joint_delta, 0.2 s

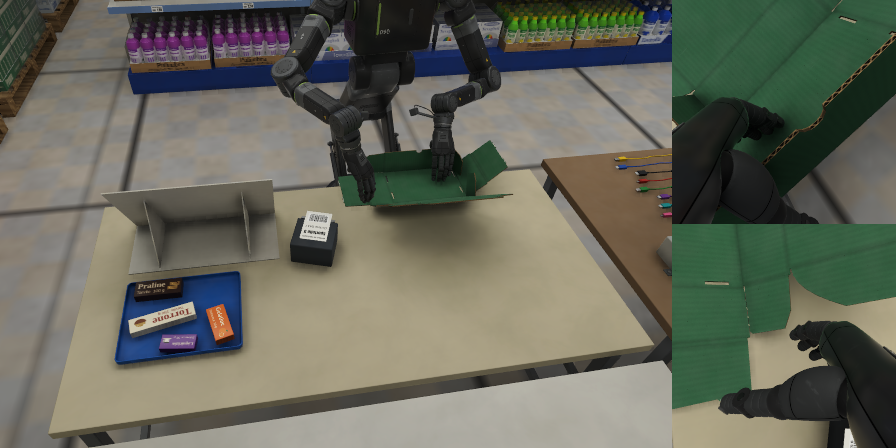R joints 63 38 -60 68 71 -79 -22, 548 -283 886, -26 -26 -93, 66 65 -37, 89, tips 55 15 123, 22 119 118, 4 118 124, -13 112 120, -29 105 102. L joints 27 25 -55 107 10 -70 43, 431 53 794, 4 -1 -100, -95 30 -4, 96, tips 16 8 123, 21 -104 125, 4 -106 125, -12 -107 122, -28 -105 102. Torso joints 334. Base. Camera 1632 -639 1843, -68 19 -71, 25 97 2

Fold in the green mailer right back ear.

R501499500497500500498447t505586453i504521483m500534479r496529482l490516486 L505496497482523495490500t501500500i500498500m502499501r500500500l500501501 B500500500
